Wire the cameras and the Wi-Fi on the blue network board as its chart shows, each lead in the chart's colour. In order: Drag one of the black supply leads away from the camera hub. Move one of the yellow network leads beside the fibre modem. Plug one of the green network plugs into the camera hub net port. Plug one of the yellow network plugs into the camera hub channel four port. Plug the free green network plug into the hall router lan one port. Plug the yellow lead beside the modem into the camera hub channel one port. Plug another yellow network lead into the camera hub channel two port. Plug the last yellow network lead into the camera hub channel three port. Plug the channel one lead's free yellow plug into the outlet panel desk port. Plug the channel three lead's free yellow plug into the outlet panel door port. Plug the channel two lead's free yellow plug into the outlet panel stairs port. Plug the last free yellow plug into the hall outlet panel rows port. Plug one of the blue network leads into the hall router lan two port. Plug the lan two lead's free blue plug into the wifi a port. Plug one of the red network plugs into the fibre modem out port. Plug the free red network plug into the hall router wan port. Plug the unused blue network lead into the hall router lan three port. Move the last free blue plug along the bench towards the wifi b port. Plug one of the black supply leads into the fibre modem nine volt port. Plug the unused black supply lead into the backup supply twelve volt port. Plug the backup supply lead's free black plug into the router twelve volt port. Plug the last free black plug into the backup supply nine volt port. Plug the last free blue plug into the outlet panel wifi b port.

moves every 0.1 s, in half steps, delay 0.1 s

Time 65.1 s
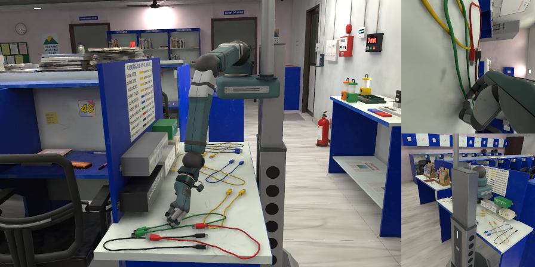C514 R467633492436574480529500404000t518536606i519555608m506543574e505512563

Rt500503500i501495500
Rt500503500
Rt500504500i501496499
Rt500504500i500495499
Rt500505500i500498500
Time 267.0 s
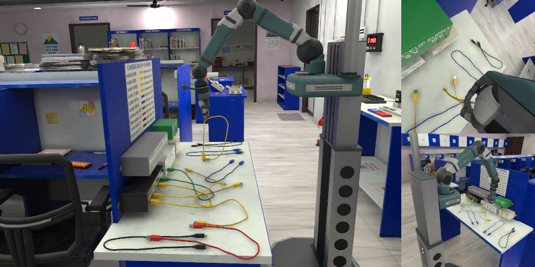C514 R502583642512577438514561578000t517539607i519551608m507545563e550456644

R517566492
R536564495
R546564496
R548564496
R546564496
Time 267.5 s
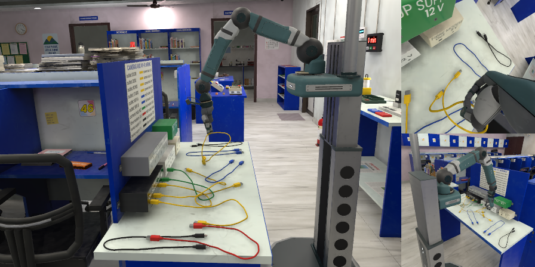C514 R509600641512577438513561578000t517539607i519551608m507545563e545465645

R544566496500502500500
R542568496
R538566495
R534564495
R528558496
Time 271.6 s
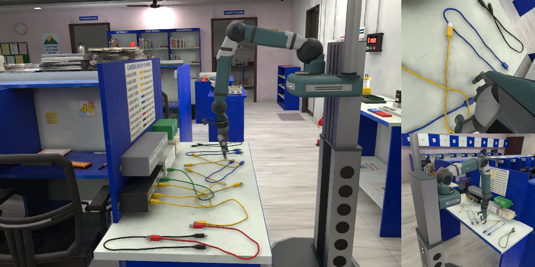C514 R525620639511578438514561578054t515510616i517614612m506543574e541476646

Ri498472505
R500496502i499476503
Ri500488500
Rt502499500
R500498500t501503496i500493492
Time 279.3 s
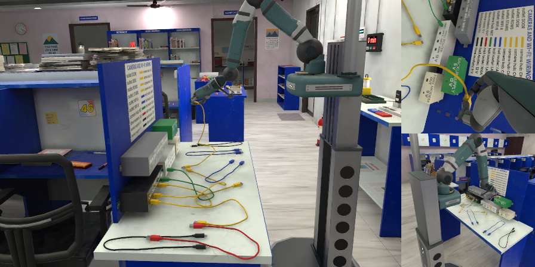C514 R492557666460567562416500446004t519533607i518558608m506545562e567437644

R506396497500500500500t500515492i503485490
R506398495t501516491i504484489
R505404492500498500500t501512493i503487491
R504424476500494500500t500508496i501491494m500500499
R500450454500490500500t500507497i502492495
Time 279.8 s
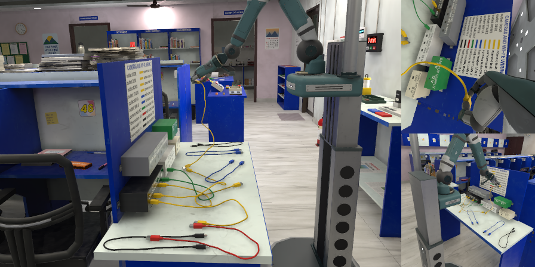C514 R493532663458567562417500444004t518533607i518559608m506545562e588423639

R494480428500484500500
R490502409500480500500m500500501
R489514399500478500500
R491516394500476500500t500508496i501490494
R493518392500476500500t501510495i502488493
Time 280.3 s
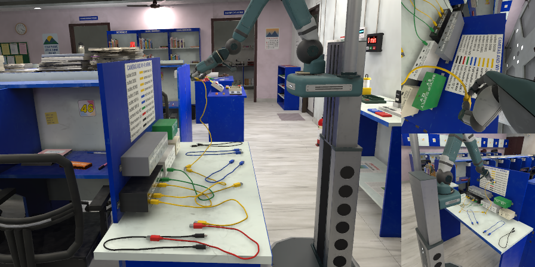C514 R491532641448566554428501431004t518533606i518559608m506545563e589422634

R492518390498476500500t501512494i503487492
R493522392498478500500t501514493i503486491
R493526394498478500500t501515492i500485489
R495536396500478500500i499484489
R495546400500480500500t503516492
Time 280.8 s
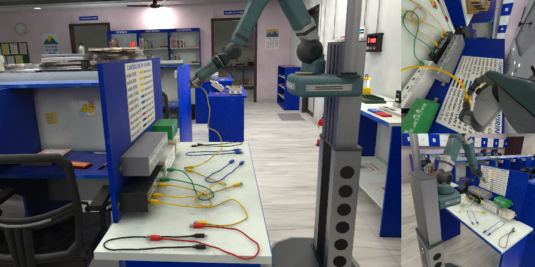C514 R489538615439566543443501418004t517533606i519558608m506545563e582426626

R497552402500480500500
R500556404498482500500
R500556406498482500500
R500556406500482500500
R500552410500482500500
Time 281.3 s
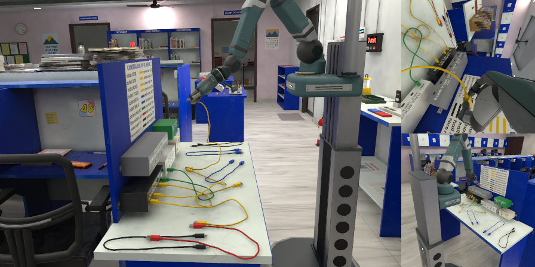C514 R488552591433567532457501410004t518533607i518558609m506545563e571435615

R501550416500484500500
R502538436498488500500
R502524456498492500500
R504510476t501515492i503485490
Rt501510494i503489492m500500499
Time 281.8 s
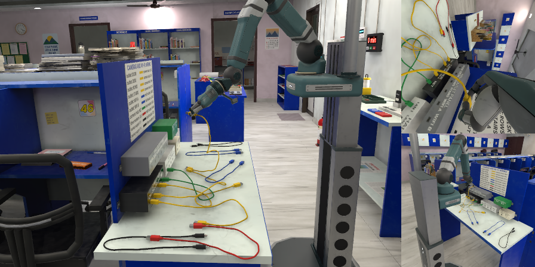C514 R487560577430567526465500406004t518533607i518558609m506545563e566442607

R502500498t500507496i502492494
hold
Ri499492495
Rt501506497m500500501
hold
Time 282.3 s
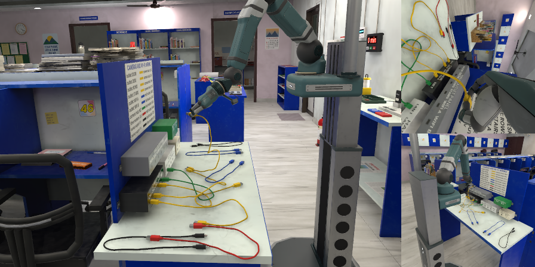C514 R488560576430567526465500406004t518533606i518559608m506545562e566442607

R502502498
R509514489500496500500
R520528476500494500500
R534552455500488498500
R549574438500484498500
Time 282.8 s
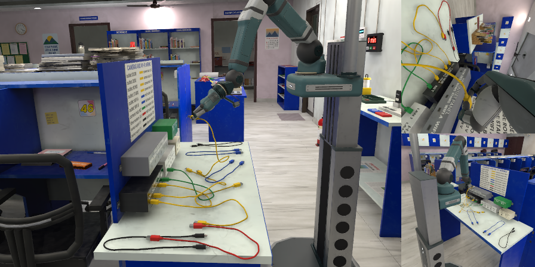C514 R491566571429567523469500405004t518533606i518559608m506545563e564446603

R559588423500482498500
R565594418500480498500t500507497i502491495
R567594416500478498500t500509496i502489494
R567594416498478500500t501511495i503488493
R567594416498478498500t501513493i503486491
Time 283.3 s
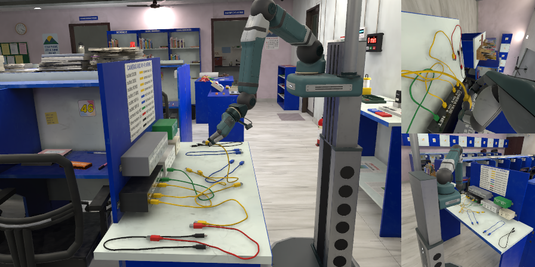C514 R505587553427568512485501401004t518533606i518559608m506545563e561460589

R567594416500480498500t501514492i502485490
R565590418500480498500t502516492i501484489
R562584424500482498500
R549564442500486498500
R535542459498490500500t502516491
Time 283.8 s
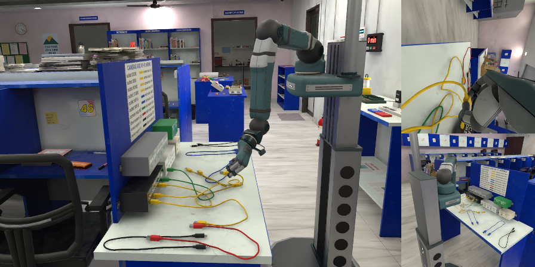C514 R520611533427569500501501400004t518533607i518558608m506545563e564482573

R518518478498494500500
R509506491t501512493i503487491m500500499
Rt500508496i502491494
Rt500507497i502492495
hold
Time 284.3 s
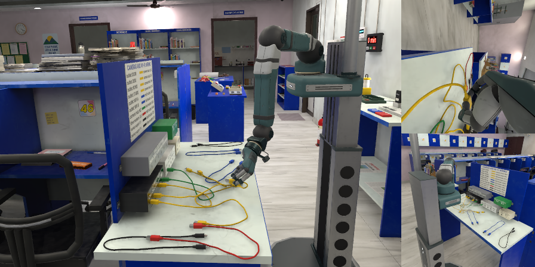C514 R524614529427569497505500400004t518533606i518558608m506545562e566488570

hold
hold
B502500500
B511500499
B525500499
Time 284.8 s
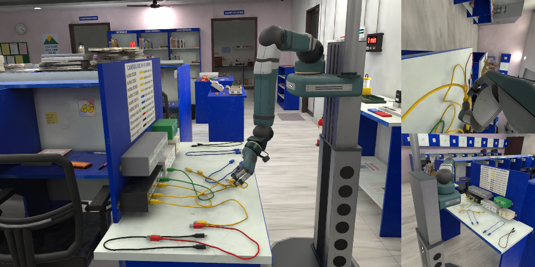C514 R522614529427568497505500400004t518533607i519558608m506545562e565488570

B540500498
B552500498
B558500497
B559500497
B554500497
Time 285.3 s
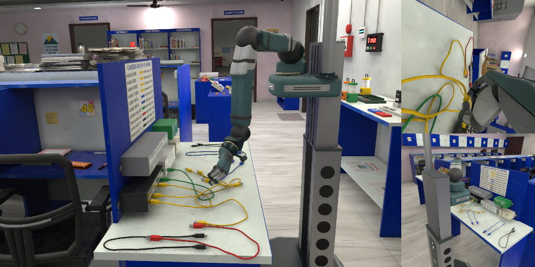C514 R495614533427569498504500400004t518533607i519559608m506545562e539488573

B544500497
B530500498
B515500499
hold
hold
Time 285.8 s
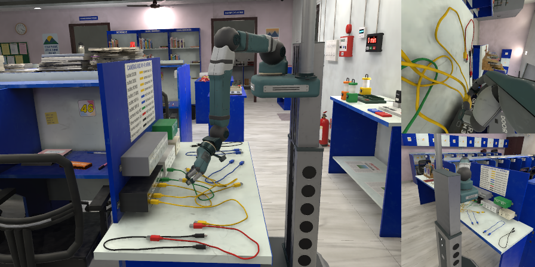C514 R481614535427569498503500400004t518533607i519559608m506545562e525488575

hold
hold
R491500491
R486502479
R477514470
